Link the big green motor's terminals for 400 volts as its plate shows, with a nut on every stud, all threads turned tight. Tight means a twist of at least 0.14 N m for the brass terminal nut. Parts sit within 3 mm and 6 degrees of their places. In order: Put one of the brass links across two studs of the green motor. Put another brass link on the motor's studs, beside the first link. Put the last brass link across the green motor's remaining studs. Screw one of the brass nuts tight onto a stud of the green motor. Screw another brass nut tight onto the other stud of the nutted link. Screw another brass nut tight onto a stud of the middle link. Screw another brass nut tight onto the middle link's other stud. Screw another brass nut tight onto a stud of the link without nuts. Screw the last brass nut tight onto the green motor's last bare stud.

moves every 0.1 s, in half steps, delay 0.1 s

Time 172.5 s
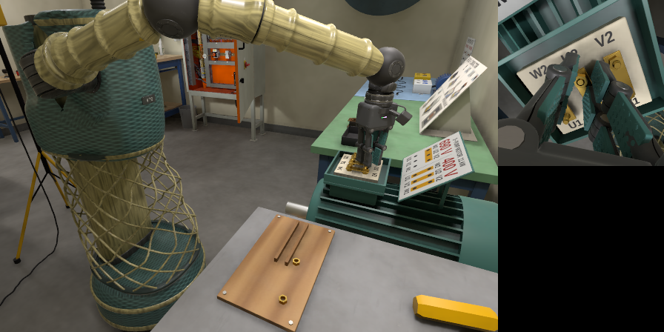C526 R573581428500600500413500451017e459492409

R498500502500396500500
R498500500500396500500
R500500500500396500500
R500500502500396502500e500514494
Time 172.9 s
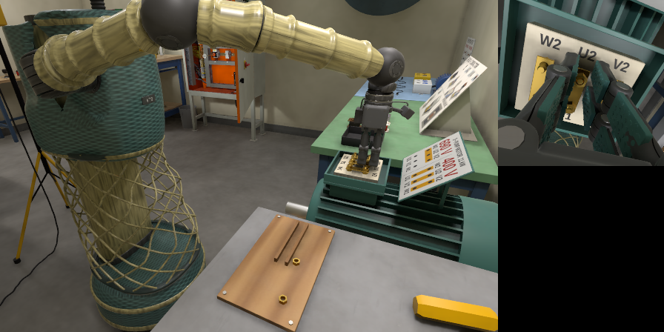C526 R573581428500600500474500403017e458496406

R500500500500396502500
R500500500500396500500
R500500500500396500500e498528484
R500500500500398502500
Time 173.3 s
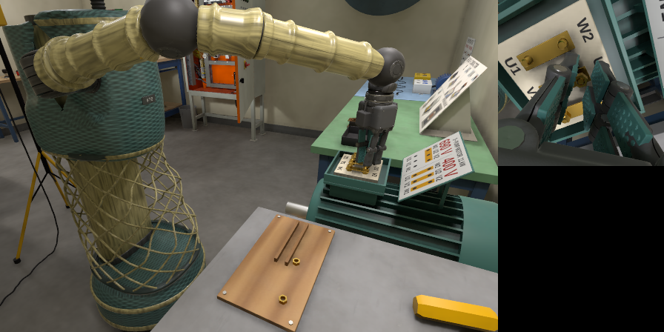C526 R573581428500600500551500414017e458501403

R500502500500396502500
R500500502500398500500
R500500502500402500500
R500500500500402500500
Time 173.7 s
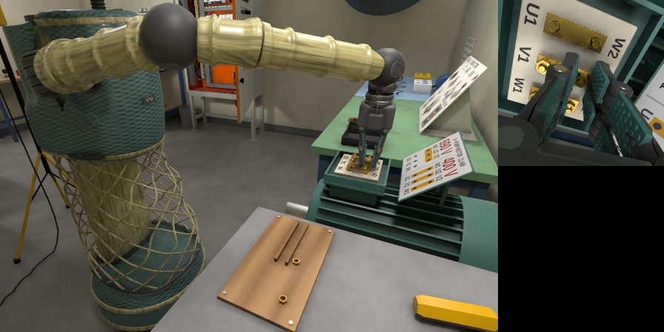C526 R573581428500600500597500476017e457505402

R500500500500400502500
R500500500500400502500
R500500498500402500500
R500500500500402500500
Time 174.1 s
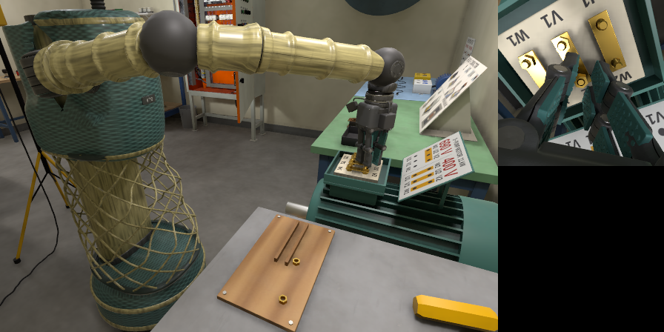C526 R573582428500600500587500549017e457508400

R500500502500400500500
R500500504500404502500
R500500502500420502500e498520496
R500500500500440500500
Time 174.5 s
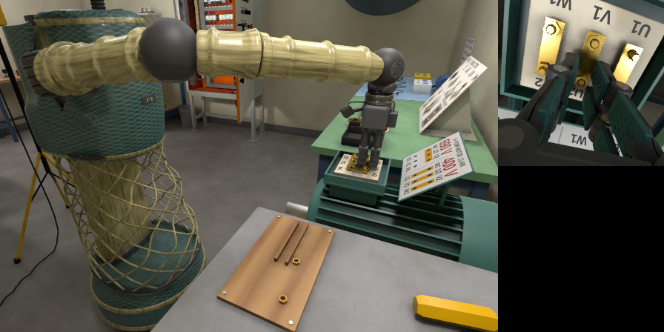C526 R573581428500600500532500595017e457511400

R500500500500466500500
hold
R500500502
R500500500500502500483
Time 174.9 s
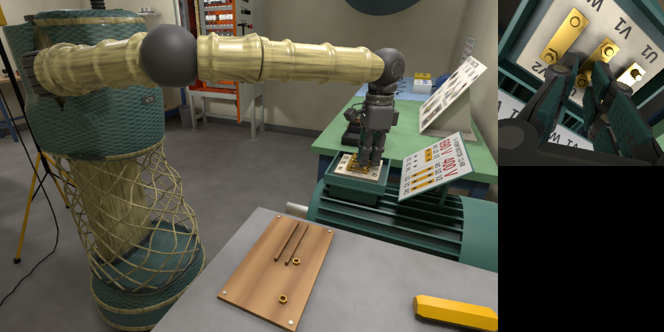C526 R573582428500600500511500599017e457512399

hold
hold
hold
hold
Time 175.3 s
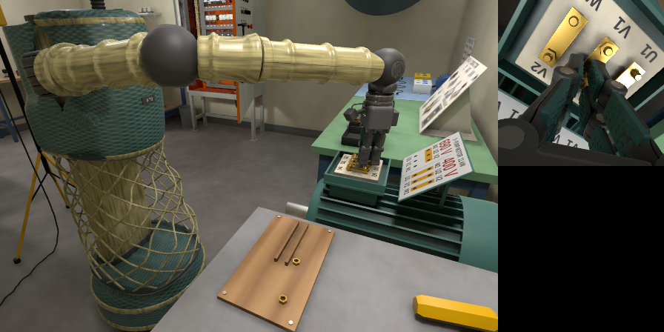C526 R573582428500600500512500599008e457512399

hold
R500500500500542500500e498482504
R500500500500584498500
R500500500498598500500
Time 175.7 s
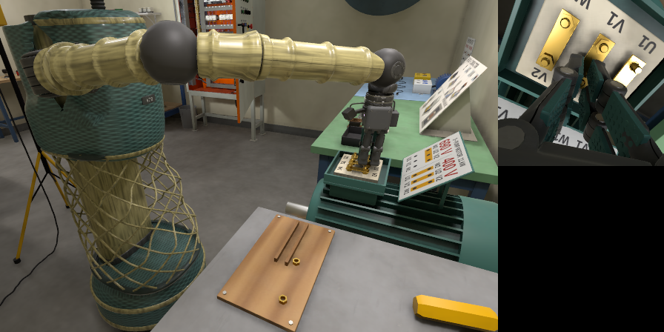C526 R573582428500600500542500591008e457510400

R500500500498600500500
R500500500500598498500
R500500500500598498500
R500498498500600500500
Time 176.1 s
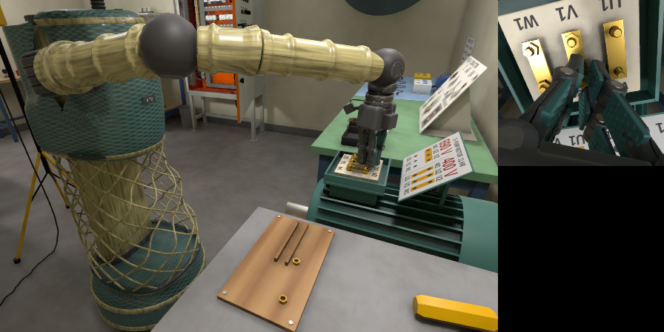C526 R573582428500600500593500537008e457507401

R500498500500600500500
R500498500498600500500
R500498500498600500500
R500498500500602498500
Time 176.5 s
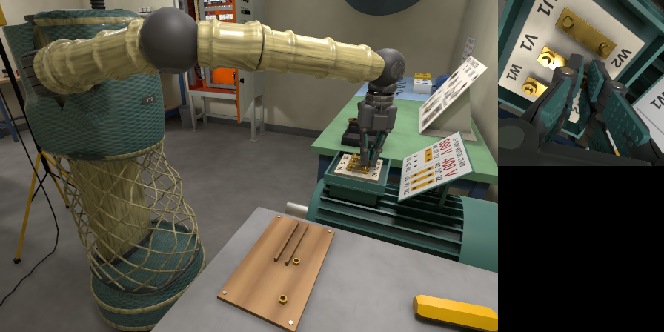C526 R573582428500600500592500462008e458505402

R500498500500604498500
R500498498498604500500e502478512
R500498500498604500500
R500498500498604498500
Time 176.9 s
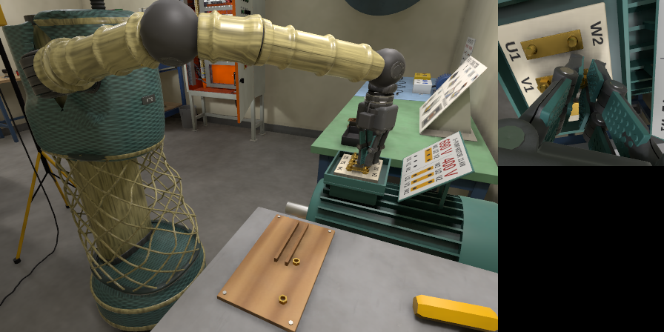C526 R573582428500600500537500407008e458501404

R500498500500604498500
R500498498500602498500
R500498498498602500500
R500498500498604500500
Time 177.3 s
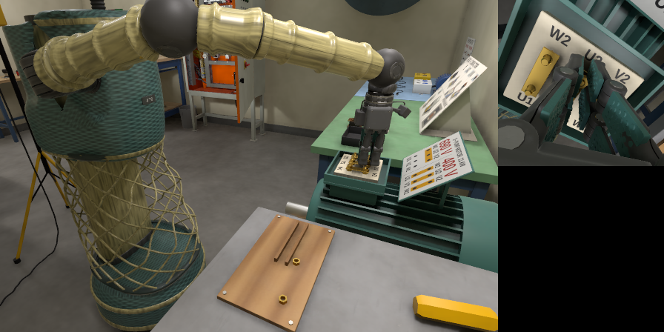C526 R573582429500600500460500408008e458497406

R500498500498604498500
R500498500500604498500e502472516
R500498498500604498500
R500498498498604500500
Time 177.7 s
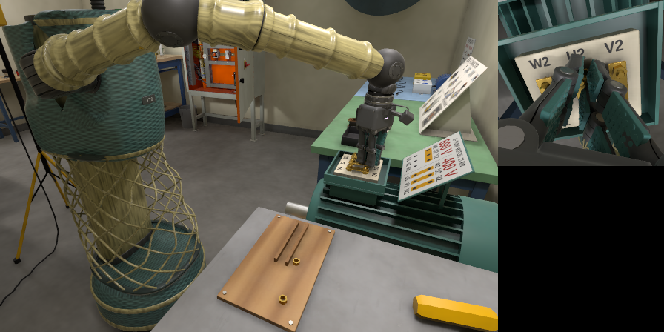C526 R573582429500600501406500465008e459492409

R500498498498604500500
R500498498498604500500
R500498500500594500500
R500498500498574498500
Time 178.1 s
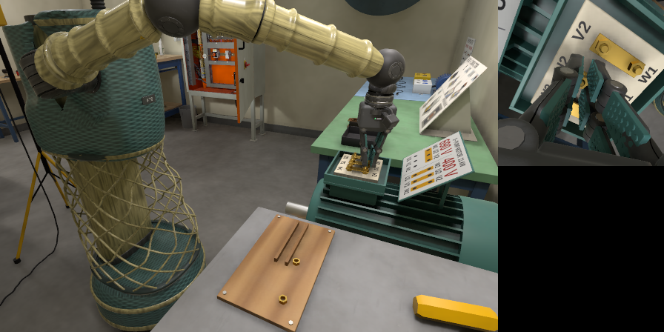C526 R573582429500600500405500533008e459489412

R500498498498550500510
R500498498500522500509
R500498500
R500498502500500500500
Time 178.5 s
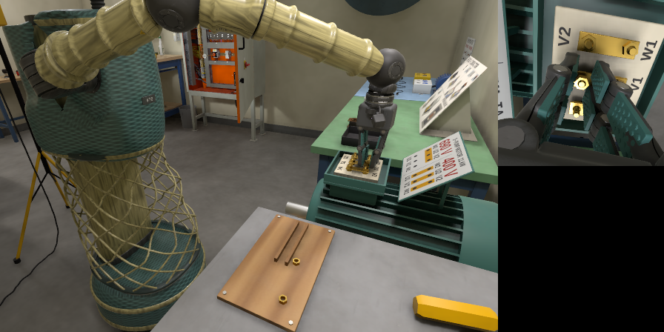C526 R573582428500600500420500560017e460487414

R500498502500480500500
R500500502500438500500
R498502500500408500500
R498502498500398500500
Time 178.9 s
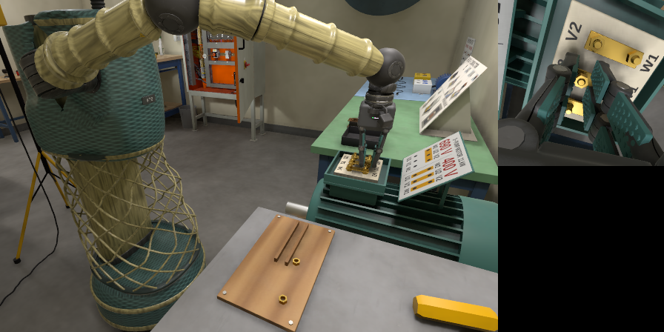C526 R573582428500600500403500523017e459489411

R500500500500396500500
R502498502498394500500
R500500498498396500500
R500502500500396502500e498516490
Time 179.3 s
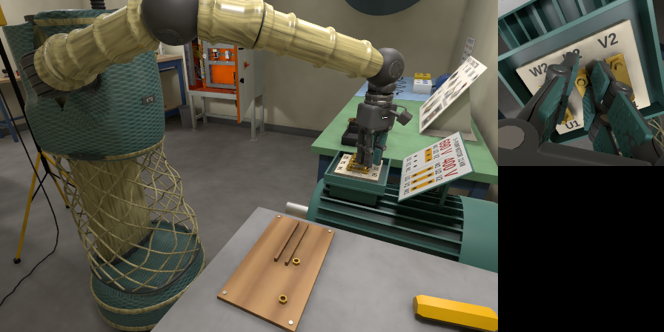C526 R573582428500600500416500446017e458494407

R500500500500398502500
R500498502500398502500
R500500502500396500500
R500500500500396500500
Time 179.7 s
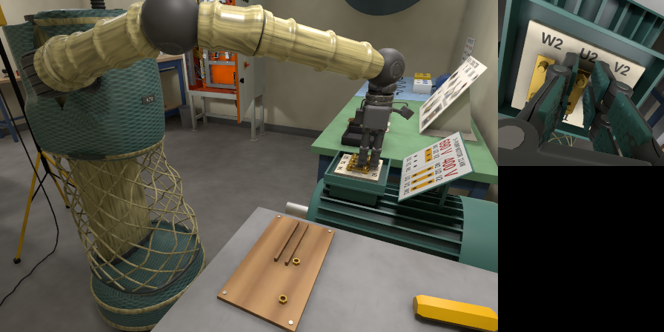C526 R574582428500600500480500402017e458498405

R498500500500396502500
R500500502500396502500e498528488
R500500502500396500500
R500500500500398500500
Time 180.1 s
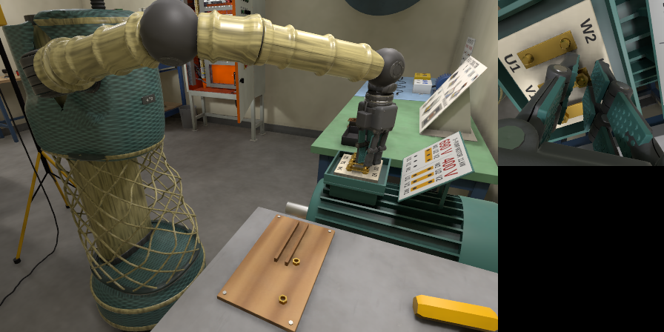C526 R573582428500600500556500417017e458503402

R500498500500400502500
R500498500500402502500
R500500500500400500500
R500502500500400500500
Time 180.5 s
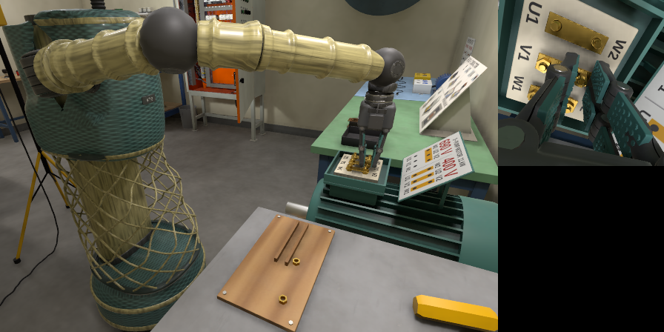C526 R573582428500600500595500470017e458505401

R500500500500402502500
R500500502500402502500
R500498500500400500500
R500500500500400500500
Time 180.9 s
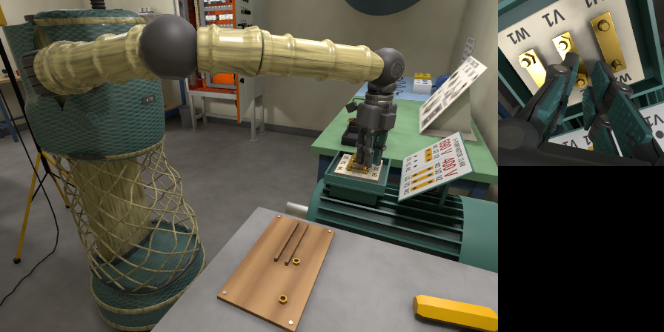C526 R573582428500600500585500552017e457509400

R500500500500400500500
R500500502500402502500
R500500502500416502500e500518498
R500498500500432500500
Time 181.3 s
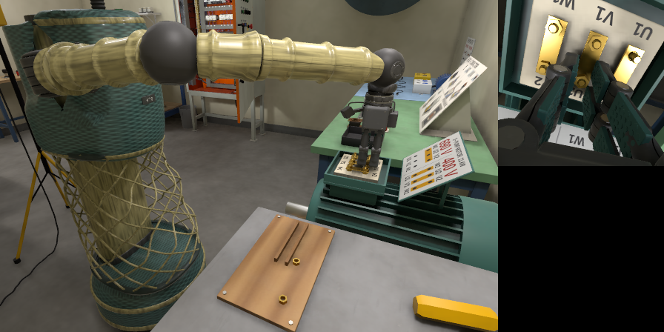C526 R573582428500600500530500595017e457512399

R500500500500458500500
hold
hold
R500500500500500500483
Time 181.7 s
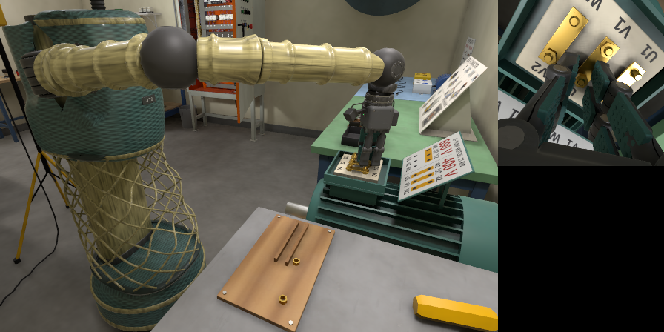C526 R573582428500600500511500599017e457513399

hold
hold
hold
hold
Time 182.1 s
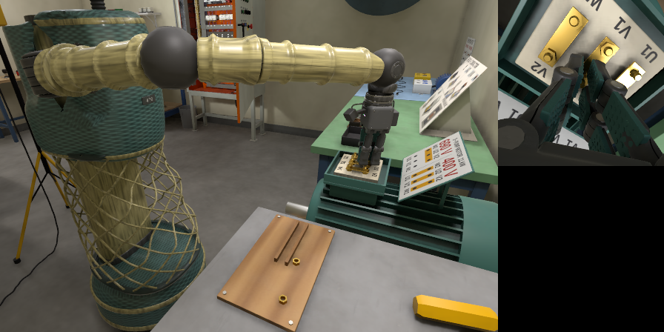C526 R573582428500600500511500599008e457513399

hold
R500500500500542500500
R500500500500586500500e502480506
R500500500500600500500
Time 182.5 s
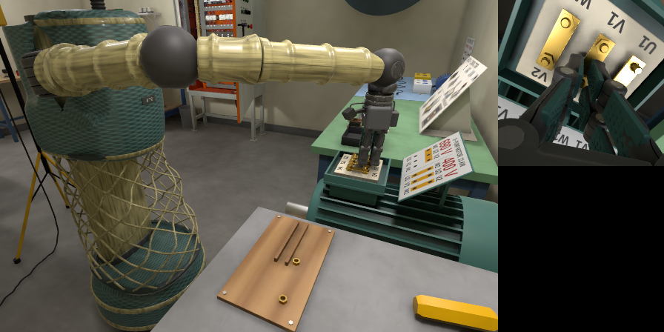C526 R573582428500600500542500591008e457511400

R500500500498598500500
R500500500498598500500
R500500500500598498500
R500498500500598498500
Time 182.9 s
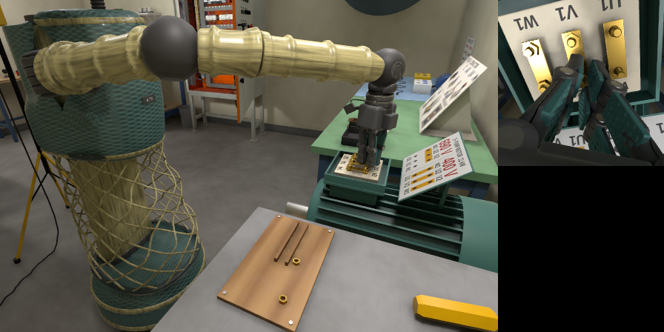C526 R573582428500600500593500537008e457508400

R500498500498598500500
R500498500498598500500
R500498500500600498500
R500498500500600498500
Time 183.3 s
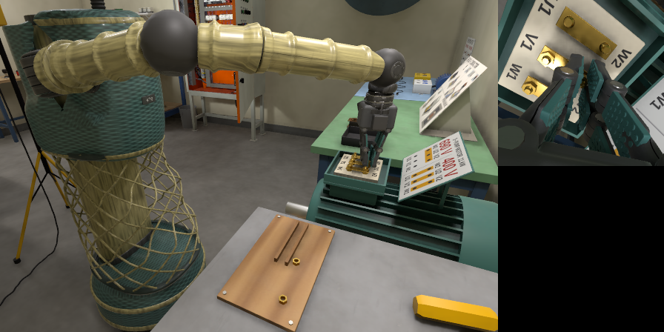C526 R573582428500600500593500462008e458506401

R500498500500600498500
R500498500500604498500
R500498500498604500500
R500498500498604500500
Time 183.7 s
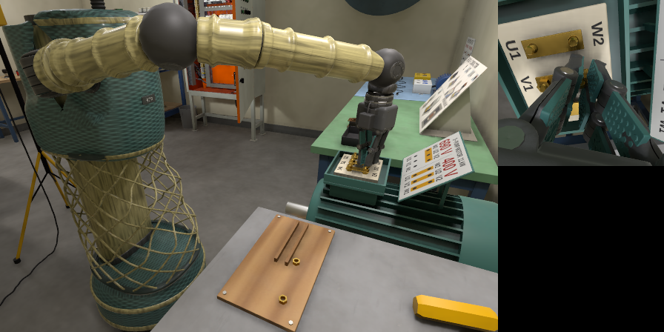C526 R573582428500600500548500412008e458504402

R500498500500604498500
R500498500500604498500
R500498500498604500500
R500498500498604500500e502474516
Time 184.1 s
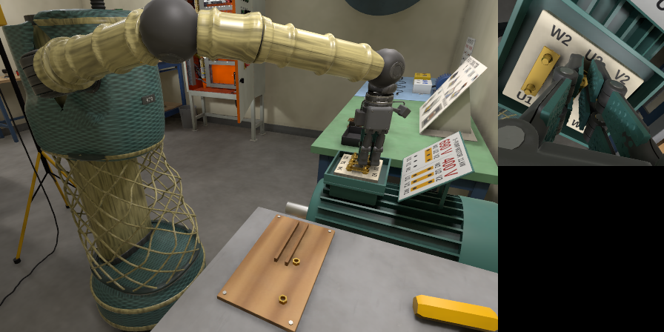C526 R573582428500600500462500408008e458500404

R500498500498604498500
R500498498498602498500
R500498498500604500500
R500498498500604500500
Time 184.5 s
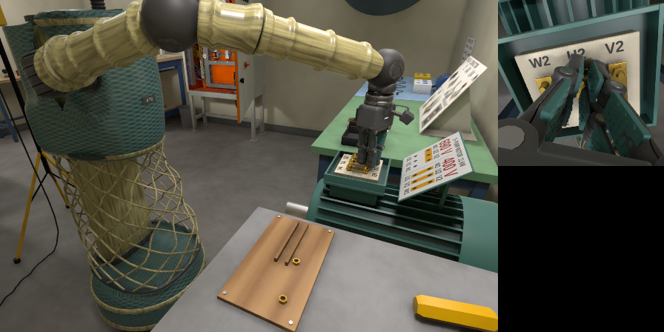C526 R573582429500600500407500463008e459495407

R500498500498604500500
R500498500498604500500
R500498500498596498500
R500498498498578498500
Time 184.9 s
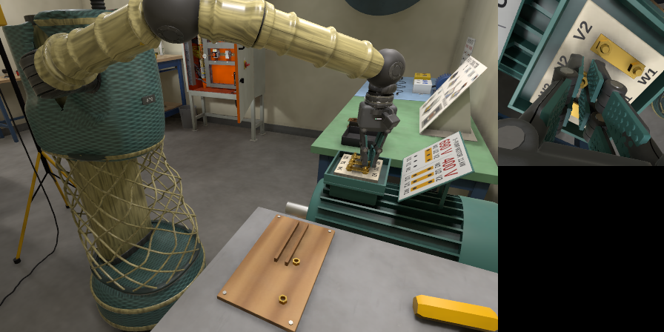C526 R573582429500600500408500538008e459491410

R500498498500552500510
R500498498500526500509
hold
hold
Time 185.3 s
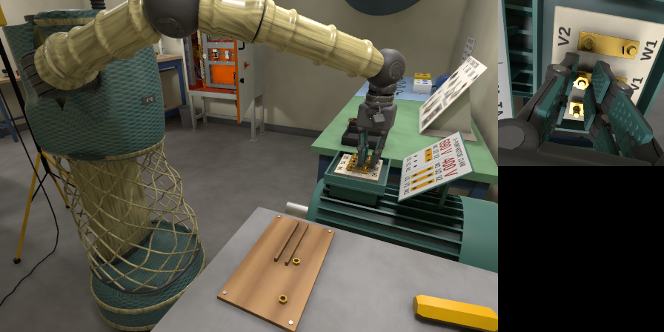C526 R573582428500600500420500560017e459490411

R500498502500482500500
R500500502500442500500
R500500500500408500500
R500500500500398500500
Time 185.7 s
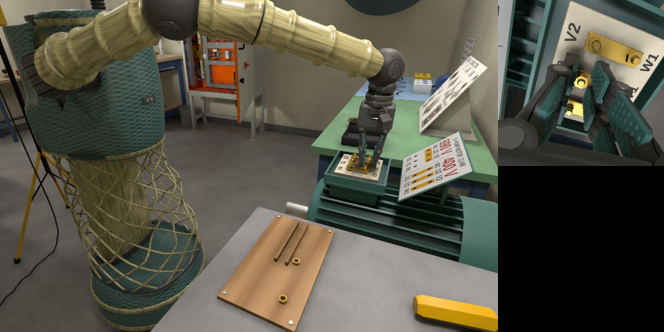C526 R573582428500600500403500524017e459492409

R500500500498398502500
R500500502498396502500e500514494
R500500500500396500500
R500502498502396500500
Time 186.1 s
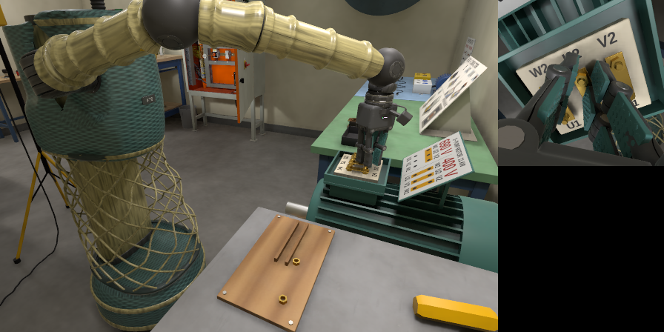C526 R573582428500600500415500448017e458496407

R500500500500396500500
R500498502500396500500
R498498502500396502500
R500500500500398502500e496526488
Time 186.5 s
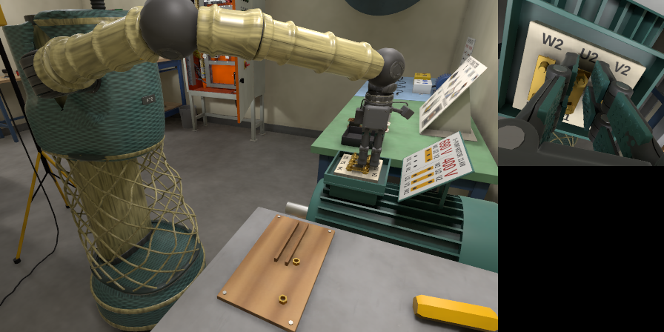C526 R573582428500600500478500402017e458500404

R500502500500396500500
R500502500500396500500
R500498502500396500500
R500498500500398500500
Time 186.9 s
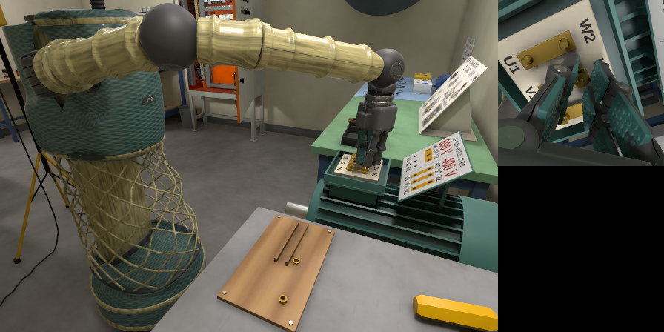C526 R573582428500600500555500416017e457505402

R500500500500400502500
R500500500500400502500
R500500502500402500500
R498500500500402500500
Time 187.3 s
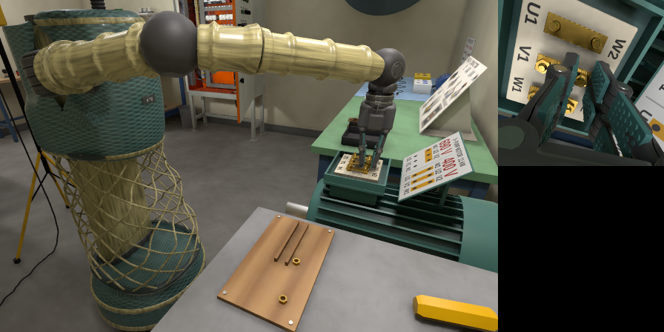C526 R573582428500600500597500478017e457508400

R500498500500402500500
R500500502500400500500
R502500500500402500500
R500500498500402502500
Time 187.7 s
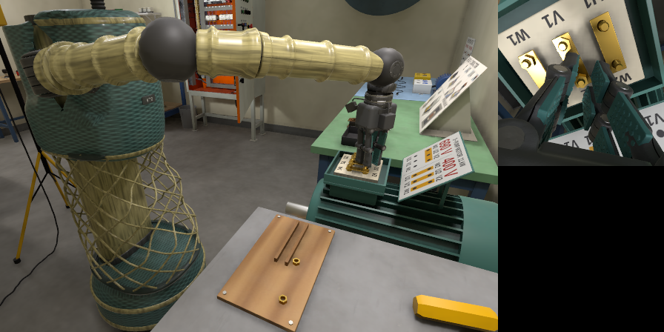C526 R573582428500600500586500550017e457510399

R500500500500400502500
R500498502500400500500
R500500502500412500500e500516496
R500500500500430500500
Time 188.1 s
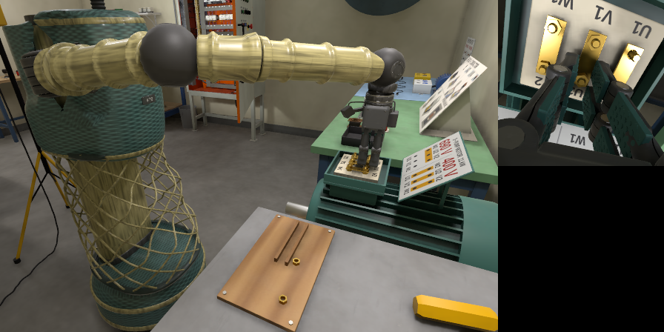C526 R573581428500600500531500595017e457513399

R500502500500456500500
hold
hold
R500498500500500500483
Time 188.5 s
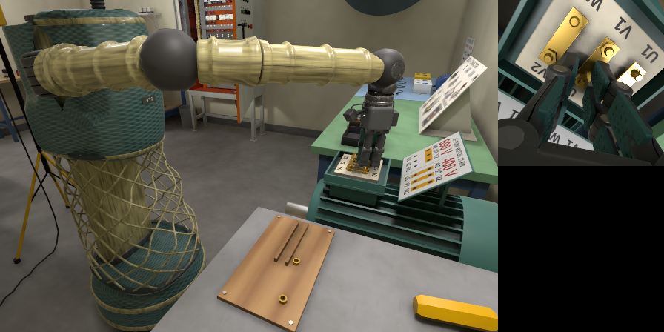C526 R573582428500600500512500599017e457514399

hold
hold
hold
R500498500
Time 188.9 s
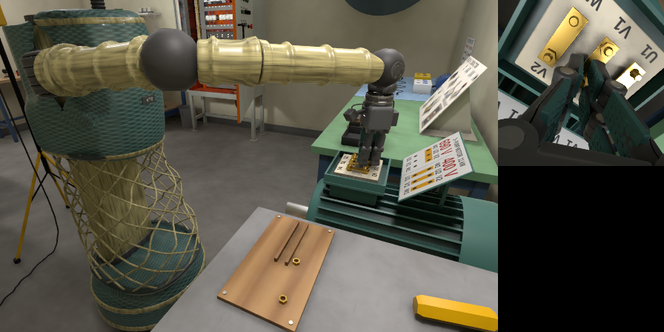C526 R573582428500600500511500599008e457514399

hold
hold
R500498500498542500500
R500498500498584500500
R500498500500598500500e498482504
